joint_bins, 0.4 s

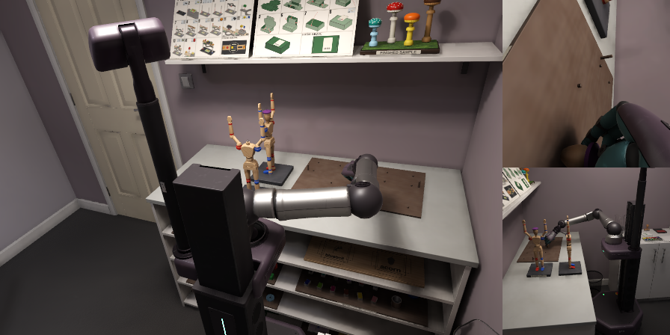R joints 77 84 76 83 -53 33 -89, 626 -264 40, 51 -27 -82, 46 89 0, 14, tips 15 26 124, 15 66 125, 7 44 69, -10 40 61, -21 40 55. Torso joints 645. Base. Camera -644 -398 859, 77 39 -50, 39 -91 -10

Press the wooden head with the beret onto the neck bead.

128 127 128 128 128 128 128 0 128 128 128 128 128 128 128 128 125 128 129 126 127 129 126 128 128 128 128
